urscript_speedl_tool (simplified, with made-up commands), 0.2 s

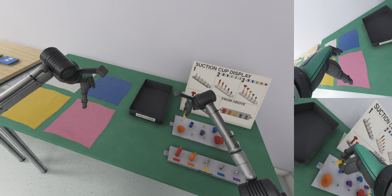R 271 527 501, -1 100 1, 28 -1 96, 8, tips 15 33 124, 24 56 125, 6 57 125, -10 42 56, -22 41 51. L -189 391 425, 0 100 0, 5 0 -100, 96, tips 15 12 123, 21 -106 124, 4 -106 125, -13 -107 122, -28 -104 102. Base. Camera 619, 8 67 74, 99 -11 0

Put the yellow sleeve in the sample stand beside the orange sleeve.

right: speedl(in_tool([-0.079, -0.134, -0.105, 0.00, 0.00, 0.00]), a=5)
right: rq_move(255)
right: set_thumb([0.000, 0.000, 0.000])
right: set_index([0.000, 0.000, 0.000])
right: set_middle([0.000, 0.000, 0.000])
right: set_ring([0.000, 0.000, 0.000])
right: set_little([0.000, 0.000, 0.000])
left: speedl(in_tool([0.000, 0.000, 0.000, 0.00, 0.00, 0.00]), a=5)
left: rq_move(0)
left: set_thumb([0.000, 0.000, 0.000])
left: set_index([0.000, 0.000, 0.000])
left: set_middle([0.000, 0.000, 0.000])
left: set_ring([0.000, 0.000, 0.000])
left: set_little([0.000, 0.000, 0.000])
set_base([0.000, 0.000, 0.00])
